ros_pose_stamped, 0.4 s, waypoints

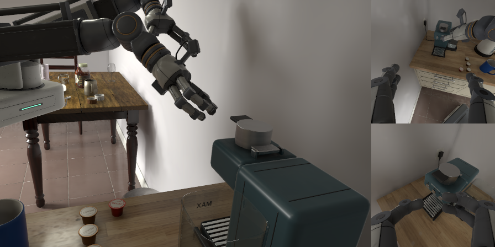R 791 10 250, 82 -9 -56, 4 -98 21, 31, tips 0 -25 130, 12 23 130, -12 23 130. L 584 253 337, 65 -47 -60, -57 -82 2, 126, tips 0 75 145, 12 -74 147, -12 -74 147. Camera 945 -504 423, -35 87 -34, 92 40 7
right_pose: {position: {x: 0.7910, y: 0.0100, z: 0.2498}, orientation: {x: 0.880, y: 0.067, z: 0.461, w: 0.086}}
right_gripper: {position: 0.0309}
right_thumb: {thumb_x: 0.0000, thumb_y: -0.0250, thumb_z: 0.1298}
right_index: {index_x: 0.0115, index_y: 0.0230, index_z: 0.1302}
right_middle: {middle_x: -0.0115, middle_y: 0.0230, middle_z: 0.1302}
left_pose: {position: {x: 0.5836, y: 0.2533, z: 0.3369}, orientation: {x: 0.854, y: -0.262, z: 0.427, w: 0.142}}
left_gripper: {position: 0.1261}
left_thumb: {thumb_x: 0.0000, thumb_y: 0.0752, thumb_z: 0.1454}
left_index: {index_x: 0.0115, index_y: -0.0741, index_z: 0.1465}
left_middle: {middle_x: -0.0115, middle_y: -0.0741, middle_z: 0.1465}

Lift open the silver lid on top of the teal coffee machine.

right_pose: {position: {x: 0.8135, y: 0.0063, z: 0.2433}, orientation: {x: 0.867, y: -0.030, z: 0.471, w: 0.162}}
right_gripper: {position: 0.0304}
right_thumb: {thumb_x: 0.0000, thumb_y: -0.0237, thumb_z: 0.1293}
right_index: {index_x: 0.0115, index_y: 0.0227, index_z: 0.1305}
right_middle: {middle_x: -0.0115, middle_y: 0.0227, middle_z: 0.1305}
left_pose: {position: {x: 0.5837, y: 0.2532, z: 0.3369}, orientation: {x: 0.854, y: -0.262, z: 0.427, w: 0.142}}
